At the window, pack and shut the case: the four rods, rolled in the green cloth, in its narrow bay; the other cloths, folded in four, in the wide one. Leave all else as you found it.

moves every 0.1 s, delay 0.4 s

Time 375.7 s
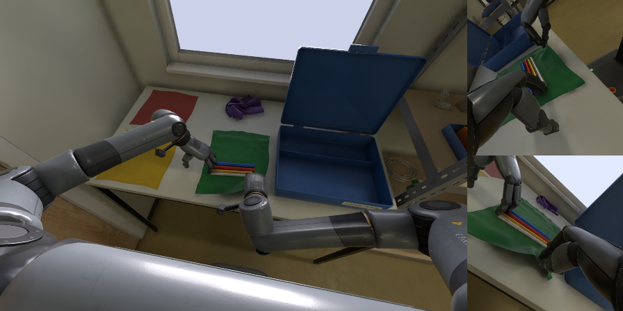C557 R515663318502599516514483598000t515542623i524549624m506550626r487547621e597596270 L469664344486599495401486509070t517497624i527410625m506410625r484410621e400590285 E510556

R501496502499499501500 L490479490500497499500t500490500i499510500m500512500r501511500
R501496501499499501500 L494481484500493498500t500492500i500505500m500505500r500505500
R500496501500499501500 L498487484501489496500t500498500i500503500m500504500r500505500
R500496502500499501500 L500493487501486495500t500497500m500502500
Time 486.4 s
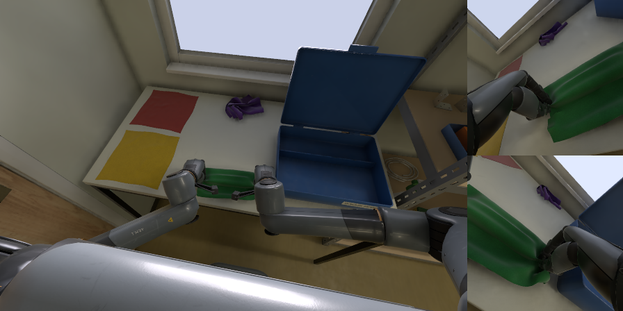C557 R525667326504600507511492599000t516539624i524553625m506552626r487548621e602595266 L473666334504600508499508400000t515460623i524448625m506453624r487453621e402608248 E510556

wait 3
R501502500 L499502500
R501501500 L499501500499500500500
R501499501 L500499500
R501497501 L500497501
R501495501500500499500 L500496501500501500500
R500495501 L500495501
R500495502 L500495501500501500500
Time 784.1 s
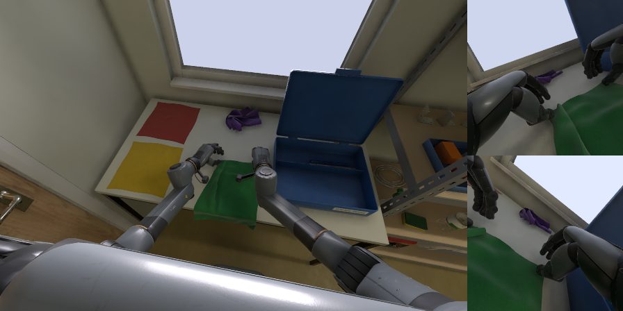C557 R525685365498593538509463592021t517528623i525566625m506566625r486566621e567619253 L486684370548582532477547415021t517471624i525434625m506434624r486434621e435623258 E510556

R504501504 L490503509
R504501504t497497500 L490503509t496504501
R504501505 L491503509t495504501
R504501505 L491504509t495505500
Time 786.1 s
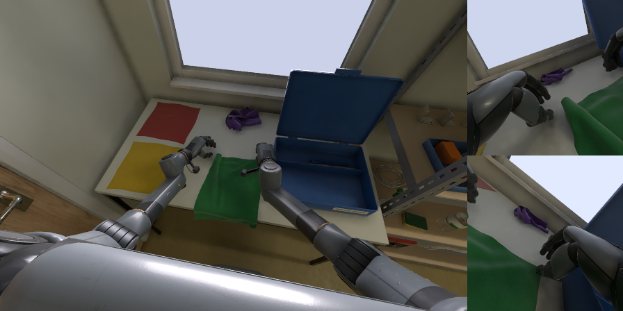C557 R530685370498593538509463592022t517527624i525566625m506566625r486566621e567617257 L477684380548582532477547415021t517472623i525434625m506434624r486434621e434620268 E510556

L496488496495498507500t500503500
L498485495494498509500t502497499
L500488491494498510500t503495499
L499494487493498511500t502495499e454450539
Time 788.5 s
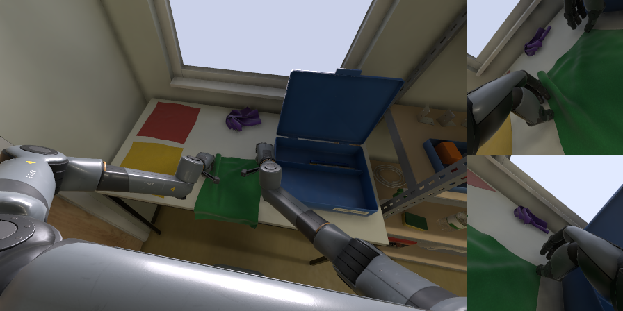C557 R530685370498593538509463592022t517528624i525566625m506566625r486566621e567617256 L475686352493600501474499403022t517473624i525434625m506434624r486434621e406586295 E510556

hold
L500502500
Li500499500
hold
L500503500
Rt500497500
L500502499
Rt500498500
Li500498500
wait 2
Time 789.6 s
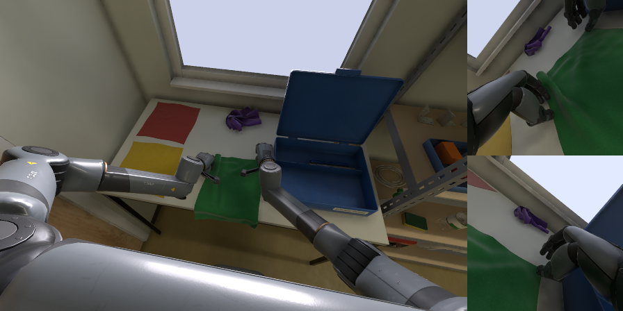C557 R530685370498593538509463592023t516527623i525566625m506566625r486566621e567617256 L475687352493600502474500403022t517473624i525434624m506434624r486434621e406586295 E510556

L499502500i500498501
L499502501t499500499
Rt501498501 L498503503
L496503504
L494502505
Rt500499501 L493502506t500500501
L493502507t501498500i500501500r500504500
L493502507t501494499i500503499m500501500r500505500
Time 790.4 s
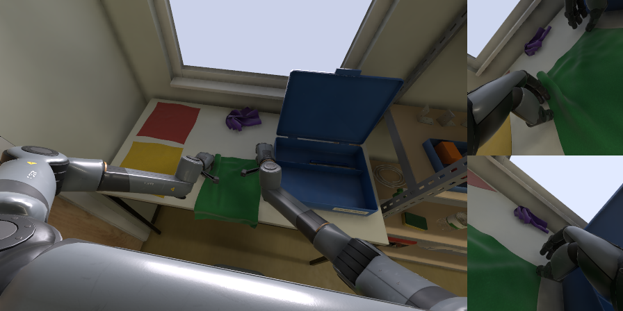C557 R530685370498593538509463592022t517527623i525566625m506566625r486566621e567617257 L475687353493600502474500404022t516472623i525435624m506434624r486434621e406586295 E510556

L493502507t501493498i500504499m500502499r500505500
Rt500498500 L494502507t500496499i500502500m500502500r500503500
L494501506500499501500t500500501i500499501m500501500
L495501505t500503501r500501500
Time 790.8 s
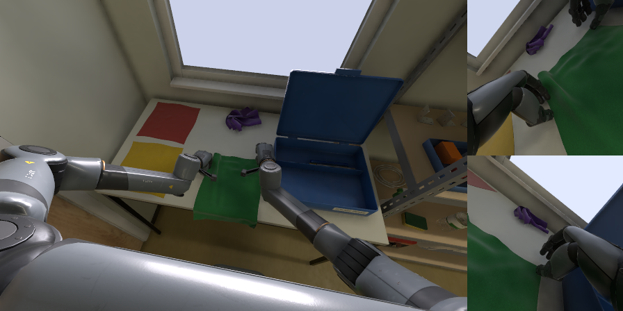C557 R530685370498593538509463592022t517528624i525566625m506566625r486566621e567617257 L473687355493600502474500404021t517472623i525436624m506434624r486436621e405586295 E510556

L495502505t500502501r500502500
L496502504i500498501m500501500
Rt499498500 L497502503t500501500
Lr500501500
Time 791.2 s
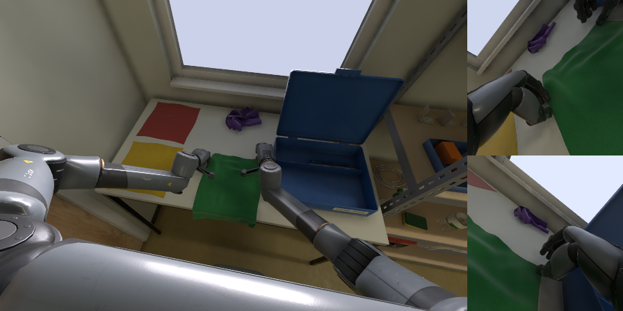C557 R530685370498593538509463592022t517528624i525566625m506566625r486566621e567617256 L470687357493600501474500403013t517467623i525439624m506436624r486439621e405585295 E510556

hold
hold
hold
R500496501 L499497500
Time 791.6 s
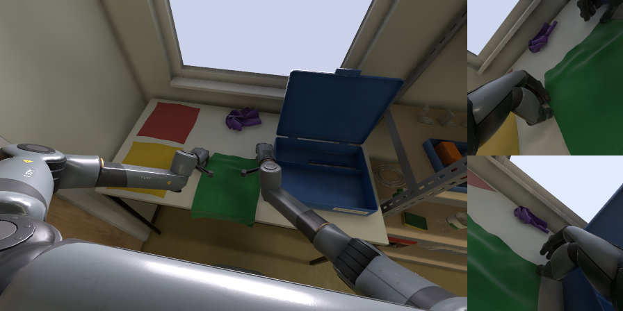C557 R530685370498593538509463592022t517528624i525566625m506566625r486566621e567617257 L469687359493600501474500403015t517469623i525440624m506436624r486441621e405585296 E510556

R500489501 L499490500
R500481501t500500499 L500481501500501500500t500503501i500495501m500497501r499492500
R501474500t500501500 L500475501501502499500
R502468498499501499500 L496476501504505497500i500497500
R504466497496502498500 L493479501507510495500t500501500
R506466496494502497500e515496501 L491485500508512494500
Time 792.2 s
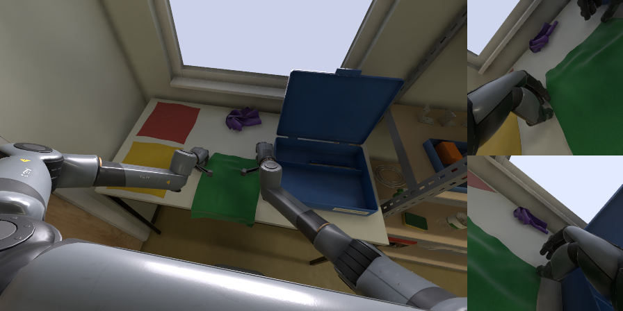C557 R530683370498593538509463592023t516526624i525566625m506566625r486566621e568618255 L469685358493600501475499403016t517470623i525438624m506436624r486442621e404584295 E510556

R509466495493502497500 L491490501508513494500
R515470495492502498500 L492493502508513493500
R522474495493503499500 L493494501508513493500
R527479495495502500500 L493495500507512493500
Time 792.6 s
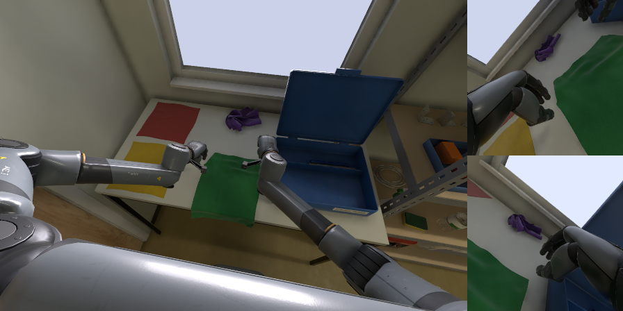C557 R530673369499593536510464593023t517527624i525566625m506566625r486566621e572618253 L468676359496600506469504405022t517472624i525434625m506434625r486434621e398578292 E510556

R529485495496502500500 L493496500507512493500
R531488495497502500500 L492496500507512494500
R533489495498502500500 L488497500507511494500
R534491495498501500500e522492492 L488496501507511492500
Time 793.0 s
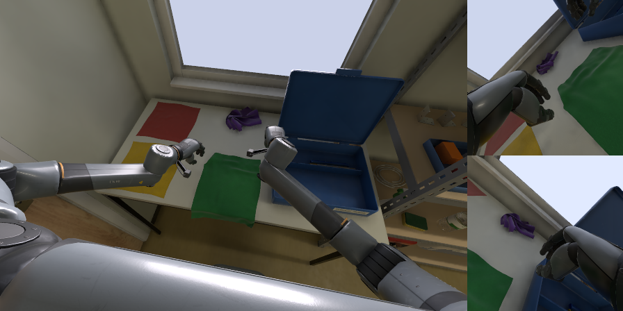C557 R537658366503597525512475596022t517527624i525566625m506566625r486566621e579616253 L465671360509598519450521416022t517472624i525434625m506434625r486434621e392580283 E510556

R534492495498501501500 L489495501507512492500
R535493495498501501500 L492493502507512492500
R535494494498501500500 L492493503507512491500
R535494495498501500500 L492493503506512491500
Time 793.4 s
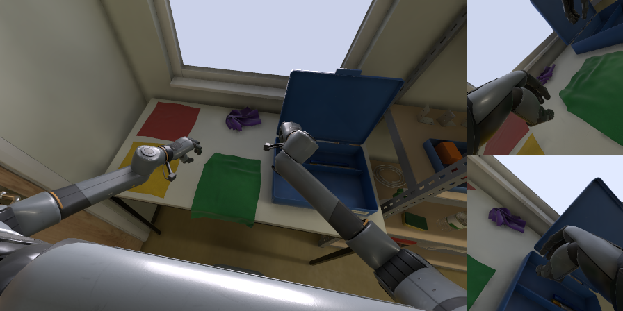C557 R551652364504598521515479597022t517527624i525566625m506566625r486566621e587614250 L462668361522594526439534429022t517472624i525434625m506434625r486434621e393596265 E510556

R535494495498501500500 L492492502506512491500
R535495494498501500500 L493493502505512491500
R535495494498500500500e520487492 L493494502505513490500
R535495495497500500500 L493493503505513490500
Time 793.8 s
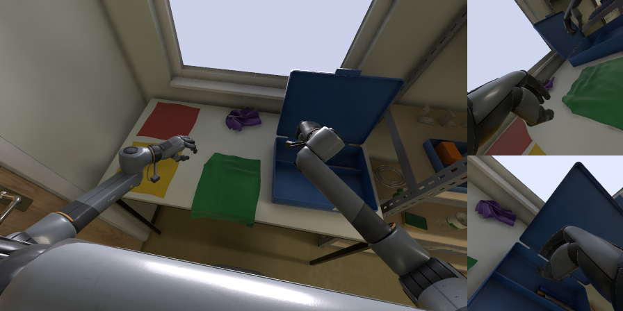C557 R565649361503598518516482597022t517527624i525566625m506566625r486566621e595611246 L458666361538587530432549445022t517472624i525434625m506434625r486434621e400606257 E510556

R535495496497500501500 L493494502504512491500
R535495495496500501500 L493495502503512491500
R535496495496500501500 L493495502503513491500
R533496496497501500500 L494495503503512491500
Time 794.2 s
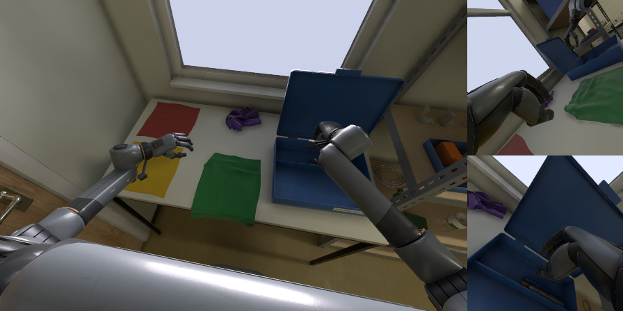C557 R581647359503599515517485597022t517527624i525566625m506566625r486566621e603606242 L455662362556578529431563463022t517472624i525434625m506434625r486434621e404607263 E510556

R529497497497501500500 L495496502502510492500
R522499498497500501500 L496497502501508494500
R515498499 L498498501501506496500
R508499499499500500500 L499498500
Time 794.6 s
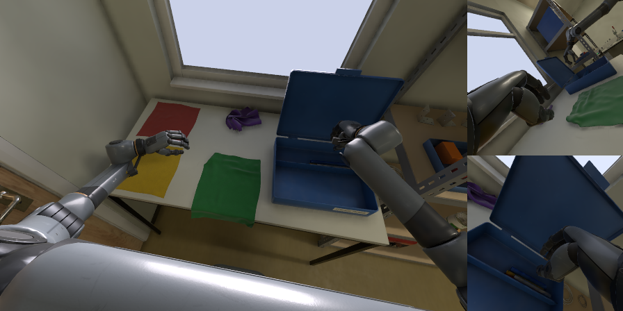C557 R596645356502600509517490598022t517527624i525566625m506566625r486566621e610600240 L452659363571567521436574479022t517472624i525434625m506434625r486434621e410607275 E510556

hold
R500499499
hold
hold
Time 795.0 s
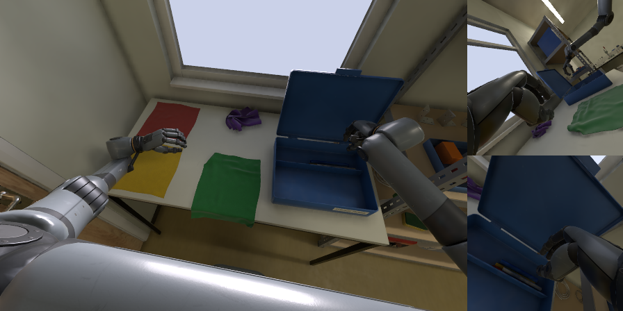C557 R605644355501600506517494598022t517527624i525566625m506566625r486566621e613596239 L451657363579559514442581489022t517472624i525434625m506434625r486434621e419604288 E510556

hold
R500501500
L500500500
hold
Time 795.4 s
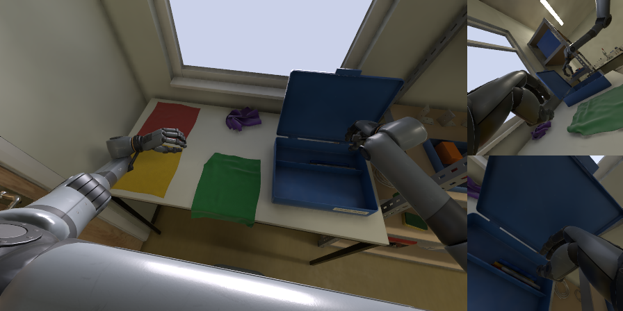C557 R606644355501600505517494598022t517527624i525566625m506566625r486566621e614596239 L451657363579559514442581490022t517472624i525434625m506434625r486434621e420604289 E510556

hold
R500502500 L500501500
R500507500e501505500 L500507500e504506504
R500515500e501513500 L500515500e503514503
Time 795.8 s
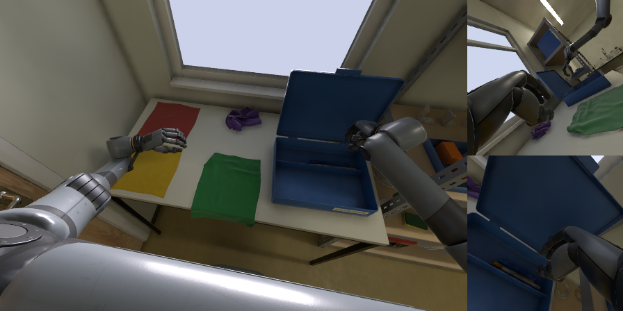C557 R606644355501600505518495598022t517527624i525566625m506566625r486566621e614596239 L451657363579559514442581489022t517472624i525434625m506434625r486434621e419604289 E510556

R500522500e500520500 L501522500e507518506
R500523500e499521500 L500523501e512517511
R500522500e500520500 L500522501e510517510
R500520500e500520500 L500521500e503519504
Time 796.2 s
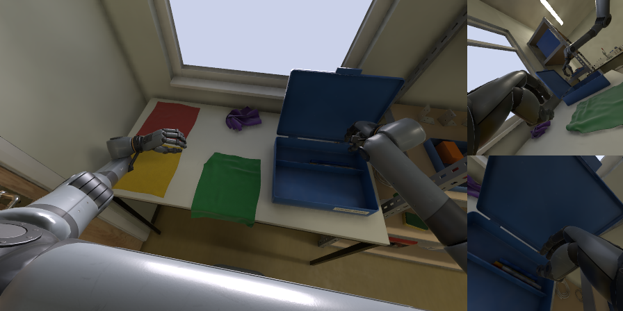C557 R606645355501600505517495598022t517527624i525566625m506566625r486566621e614595239 L451658363579559514442581489022t517472624i525434625m506434625r486434621e421603289 E510556

R500519500e500520500 L500520500e500520501
R500519500e500520500 L499520500e499520500
R500516500e501519500 L499516500e490522492
R500509500e502514500 L500509500e484519487
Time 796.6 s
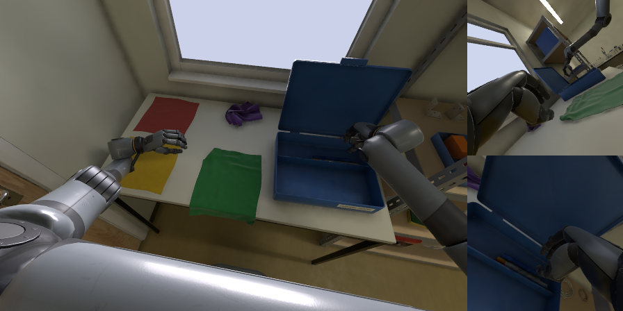C557 R606647355501600505517495598022t517527624i525566625m506566625r486566621e613595239 L451659363579559514442581489022t517472624i525434625m506434625r486434621e424602292 E510556

Le490509492
hold
hold
hold
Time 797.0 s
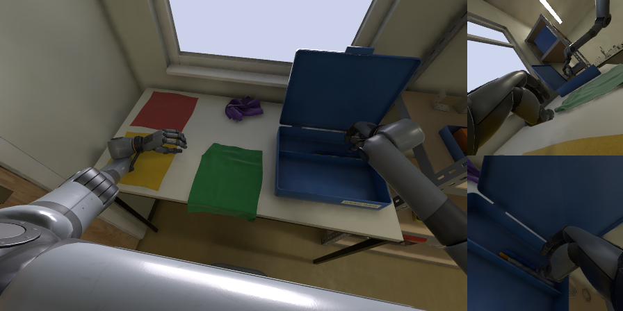C557 R606646355501600505518495598022t517527624i525566625m506566625r486566621e614595239 L451658363579559513442580489022t517472624i525434625m506434625r486434621e423602291 E510556

hold
Rt500498501i500503501m500499499
Rt500488502i501514503m500489491r501493496
Rt500474501i503527501m500479474r502478480
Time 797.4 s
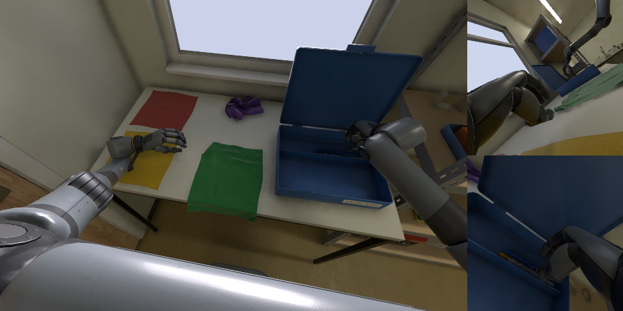C557 R606645355501600505518494598022t517527624i525566625m506566625r486566621e614596239 L451657364579559514442581489022t517472624i525434625m506434625r486434621e420604289 E510556

Rt501467498i503531498m500480460r501475463
Rt501471496i503526496m500489462r501483455
Rm500498480r500494469
Rm500499493r500500483
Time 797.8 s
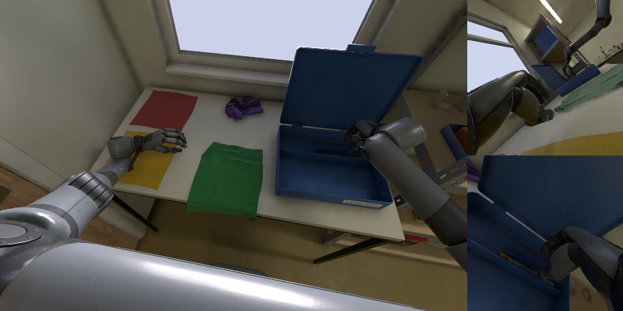C557 R606645355501600505518495598030t516521625i526575627m506560619r486562619e614596239 L451657363579559514442581490022t517472624i525434625m506434625r486434621e421604289 E510556

Ri500501500m500500496r500500493
hold
Rr500500498
hold
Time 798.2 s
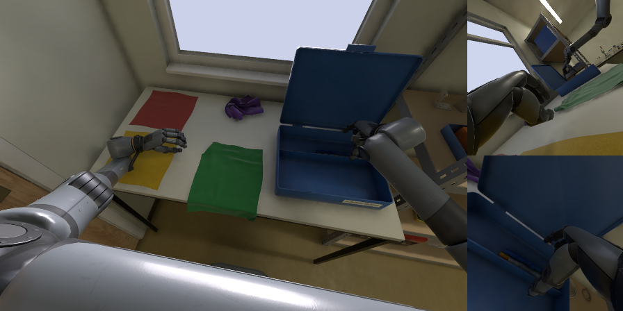C557 R606645355501600505518495598069t517489622i529605624m506544579r487540572e614596239 L451657363579559514442581489022t517472624i525434625m506434625r486434621e421604289 E510556

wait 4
R500501501t499509502i499494501
R501503502t500515502i499488501
R501505503t500517498i499485500
R500506505500499500500t500513493i499487495
R500507506t500512487i499487489
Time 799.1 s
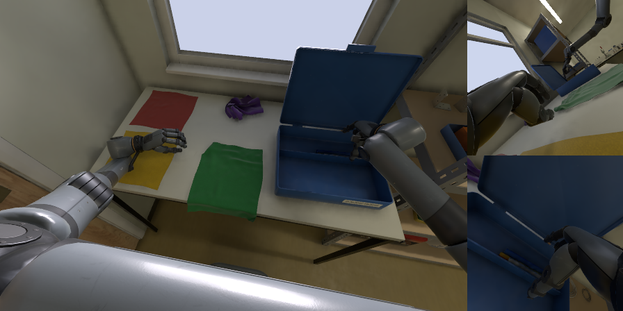C557 R606645355501600505518495598070t517487622i529605624m506544575r487540567e614596239 L451657363579559514442581489022t517472624i525434625m506434625r486434621e421604289 E510556

R501508506t500511486i499488485
R501509506500499500500t500511491i499490489
R501509507t500511496i499490495
R500508506t500508499i499490499
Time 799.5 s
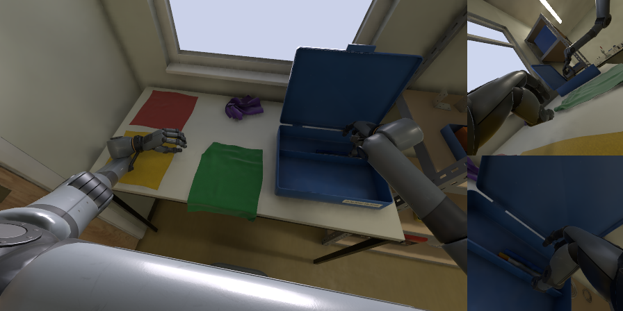C557 R606647356501600505517495598044t517505621i527589624m506544575r487540567e613596241 L451657363579559514442581489022t517472624i525434625m506434625r486434621e420604289 E510556

R500507505t500505499i500498499m500500499r500500499
R500505504500499500500t500499500i500498500m500500499r500501500
R501503502t500500499i500498500m500501500
R501501501t500501500m500500501
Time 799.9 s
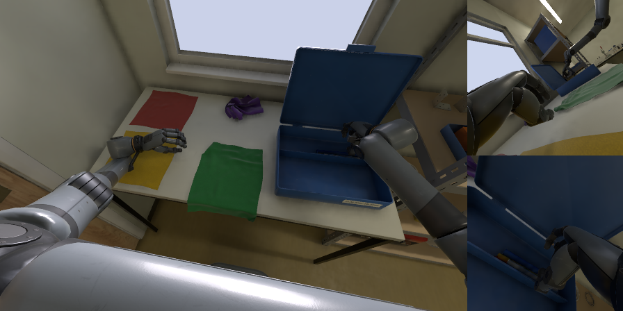C557 R607650359501600505516495599024t517519608i526575609m506544575r487540567e612597243 L451657363579559514442580489022t517472624i525434625m506434625r486434621e420604289 E510556

Ri500499500
Rt500505499i499494498m500500498r500500498
Rt500501500i500499500m500500499r500499500
Rt500502500i500497499r500499500
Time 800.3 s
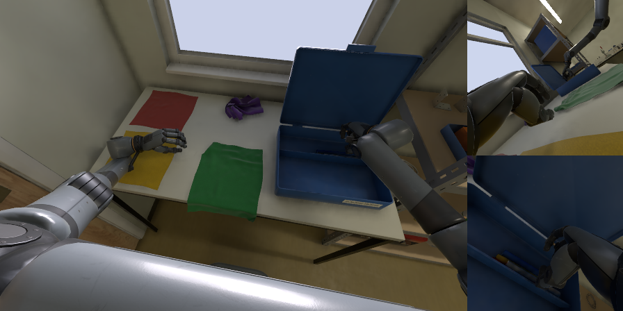C557 R607653361501600505515495599018t517522608i526569609m506544574r487541567e611598245 L451657363579559514442581489022t517472624i525434625m506434625r486434621e420604289 E510556

Rt500500501i500503501m500500501
hold
hold
Rt500499500
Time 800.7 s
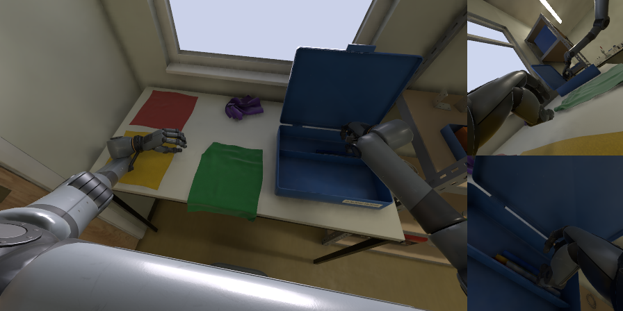C557 R607653361501600505515495599012t517526607i526565608m506544574r487541566e611598245 L451657363579559514442581489022t517472624i525434625m506434625r486434621e420604289 E510556

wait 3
R499498497
R498497495
R498495493
R497494491
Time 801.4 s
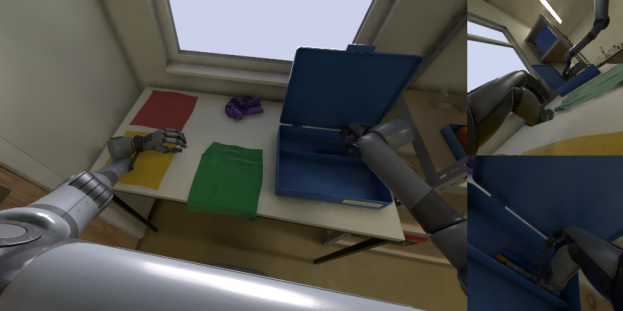C557 R607653361501600505515495599014t517525608i526567609m506544575r487540567e611598245 L451657363579559514442581489022t517472624i525434625m506434625r486434621e420604289 E510556

R497494490
R498494491
R498494493
R498497494
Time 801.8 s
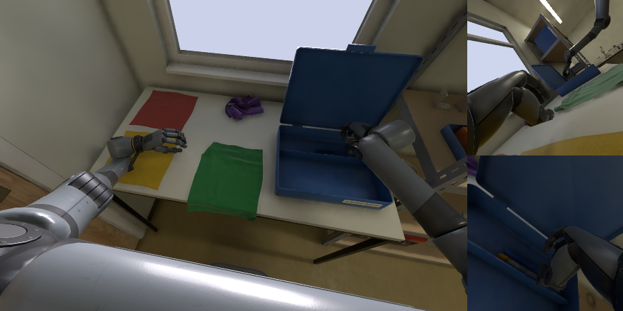C557 R606652359501600505515495599014t517525608i526567609m506544575r487540567e611598243 L451657363579559514442581489022t517472624i525434625m506434625r486434621e420604289 E510556

R499498497500501500500
hold
hold
hold
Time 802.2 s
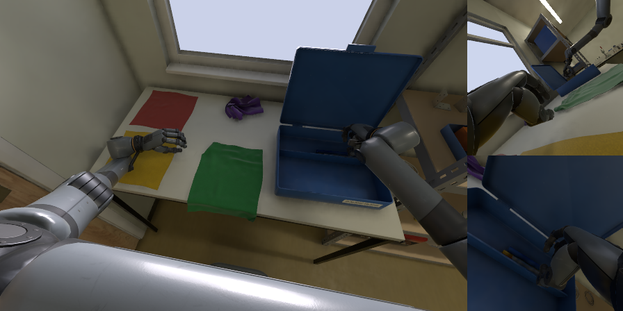C557 R605649355501600505515495599014t517525608i526567609m506544575r487540567e613597240 L451657363579559514442581489022t517472624i525434625m506434625r486434621e420604289 E510556

Rt500499501i500501502m500500501
Rt500494508i501509510m500501512
Rt500484515i502523516m500510532
Rt500472514i503531512m500538546
Rt500470507i502526504m500560537
Rt500478500m500553518
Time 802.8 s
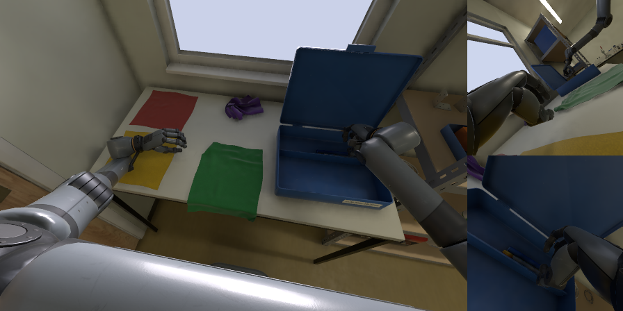C557 R605649355501600505516495599014t517525608i526568610m506544575r487540567e613597239 L451657363579559514442581489022t517472624i525434625m506434625r486434621e420604289 E510556

Rm500527502
Rt500495499i500504499m500511499
hold
Rt500509502i499493501m500497500
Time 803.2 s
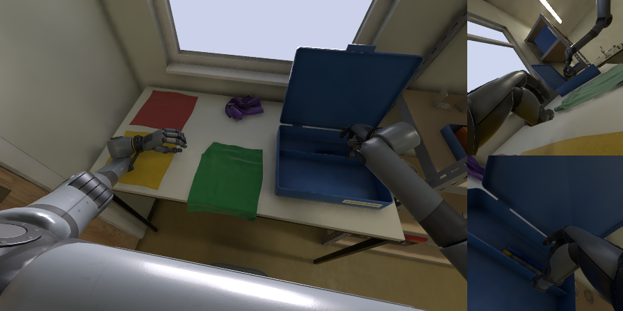C557 R605649355501600505516495599072t517499624i528599625m506576622r487540567e613597239 L451657363579559514442581489022t517472624i525434625m506434625r486434621e420604289 E510556

R500501500t500513502i499486502m500489500
Rt500514502i499485501m500489500
R500501501499500500500t500509500i499489500m500488500
R500501502i499490500m500488500
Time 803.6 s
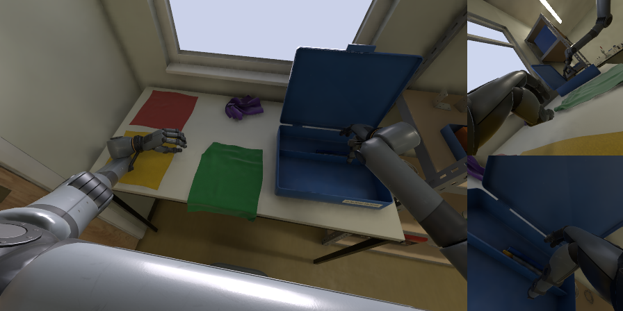C557 R605649355501600505516495599096t517487622i529606623m506606625r487540567e613597239 L451657363579559514442581489022t517472624i525434625m506434625r486434621e420604289 E510556

R500502502i499489500m500488500
R501503502500499500500t500502498i499489500m500488500
R501502502t500508500i499489500m500488500
R501502502499500500500t500512500i499488500m500488500
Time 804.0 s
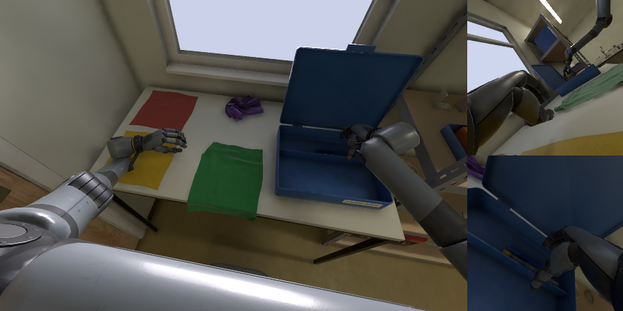C557 R605649355501600505516495599074t517501625i527590625m506595625r487540567e613597239 L451657363579559514442581489022t517472624i525434625m506434625r486434621e420604289 E510556

R500502502t500512500i499494500m500488500
Rt500510500i499494500m500494500
R501501501t500510500m500495500
Rt500507500m500499500
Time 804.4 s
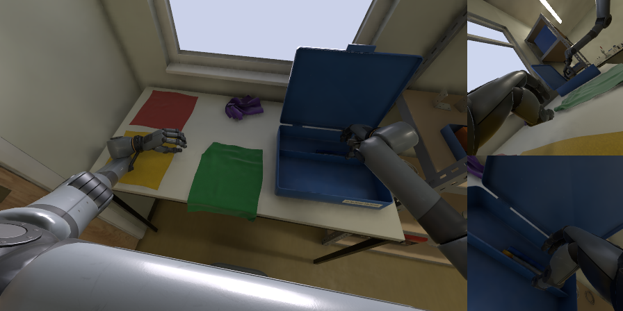C557 R605650356501600504515496599056t517506624i526577625m506579625r487540567e612597240 L451657363579559514442581489022t517472624i525434625m506434625r486434621e420604289 E510556

Rt500506499i500495499m500495499r500500499
R500500500t500502500i500500499m500499500r500500501
Rt500503499i500499499m500498499r500501500
Rt500510498i500497499m500496498r500500498
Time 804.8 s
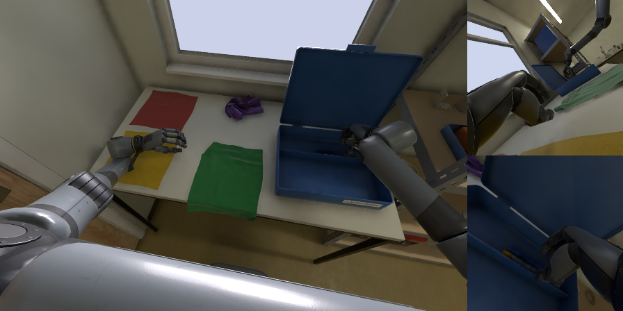C557 R605651356501600503515497599033t517519624i525568625m506569625r487540567e612597241 L451657363579559514442581489022t517472624i525434625m506434625r486434621e421604289 E510556

Rt500502500i500501500m500501500r500501500
Rt500503500i500499500m500499500r500499500
Rt500497501i500503501m500503501r500500501
Rt500498501
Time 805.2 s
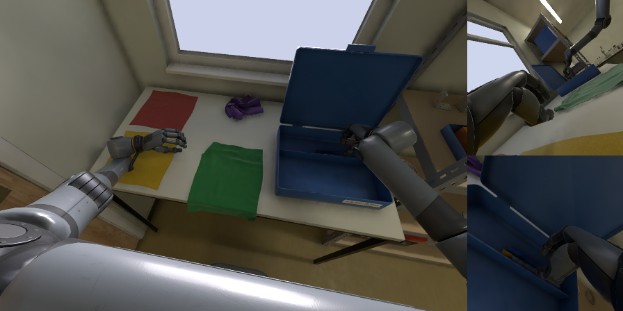C557 R606651357501600503515497599025t517524623i525566624m506566624r487540567e612597242 L451657363579559514442581489022t517472624i525434625m506434625r486434621e420604289 E510556

hold
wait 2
R500501501
R500503502
R500506504499500500500
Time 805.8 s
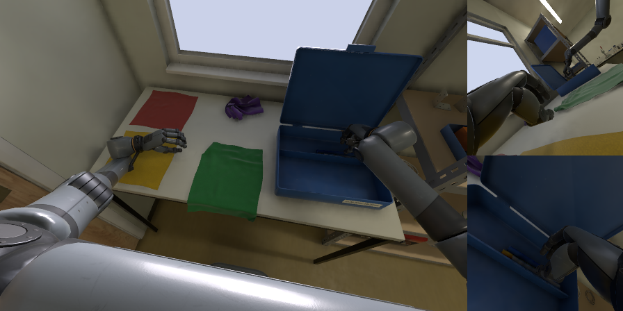C557 R606651357501600503515497599024t517527624i525567625m506567624r487540566e612597242 L451657363579559514442581489022t517472624i525434625m506434625r486434621e420604289 E510556

R500507506
R500509507
R500510507
R501509506499500500500
R501508505
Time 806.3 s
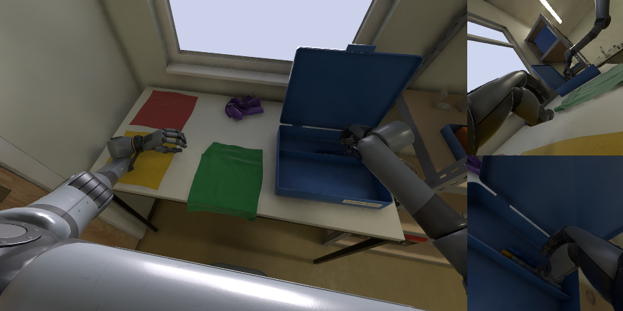C557 R606653358501600503515497599024t517527624i525567625m506567624r487540566e611598243 L451657363579559514442581490022t517472624i525434625m506434625r486434621e420604289 E510556

R501506504
R500504503
R500502502
R500501500500500501500
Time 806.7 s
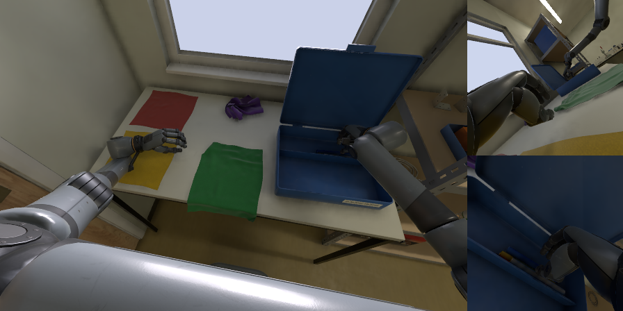C557 R606657361501600501515498599024t517527624i525567625m506567624r487540566e609599246 L451657363579559514442580489022t517472624i525434625m506434625r486434621e420604289 E510556

hold
hold
R500501500501500499500t500502500i500498500m500498501
R500503500502500499500t500505499m500499500
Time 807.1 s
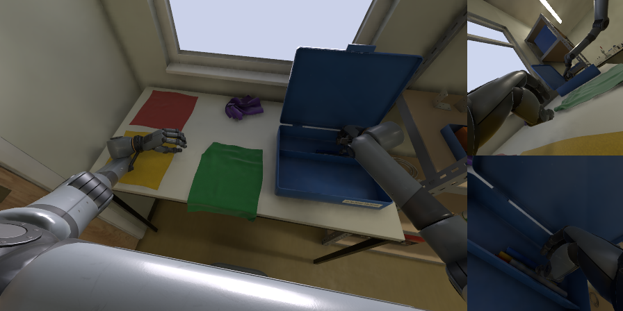C557 R606658362501600501515498599024t517527624i525567625m506567624r487540566e608599248 L451657363579559514442581489022t517472624i525434625m506434625r486434621e420604289 E510556

R499505500503500500500t500502500
R500506501504500500500m500499500
R500507501504500499500
R500507500504500499500t500499500
